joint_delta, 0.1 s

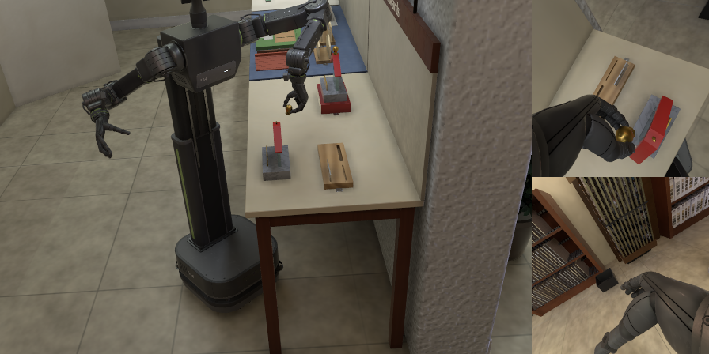R joints -55 18 81 135 80 -60 73, 234 -512 314, 79 39 -47, 27 -91 -30, 81, tips 13 -10 103, 18 89 104, 3 90 105, -11 90 102, -24 88 86. L joints 112 44 -118 116 100 -70 98, 414 124 261, -52 -34 -78, -68 -39 62, 21, tips 12 -18 105, 20 -51 106, 6 -52 106, -9 -36 47, -19 -35 43. Torso joints 869. Base. Camera 1879 -1162 1246, -66 51 -55, 65 76 -7

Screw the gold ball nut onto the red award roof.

R500500501500501500500500 L545430473549487486820485t501488498i499506498m500507497r500500500l500500500 B500500500
